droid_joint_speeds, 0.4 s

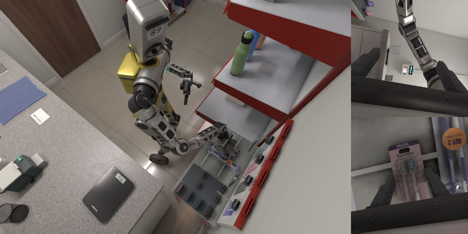R joints 48 25 -74 74 25 -69 -99, 550 -180 757, 44 -20 -88, -42 -91 -1, 59. L joints -26 27 -16 130 -70 55 2, 224 12 989, 9 -99 12, -1 12 99, 110. Torso joints 448. Base. Camera 346 -629 1843, -15 49 -86, 97 22 -5

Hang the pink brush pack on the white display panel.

[0.00, 0.07, -0.01, 0.21, -0.11, -0.10, 0.11, 0.49, 0.00, 0.00, 0.00, 0.00, 0.00, 0.00, 0.00, 0.00, 0.000, 0.000, 0.000, 0.000]
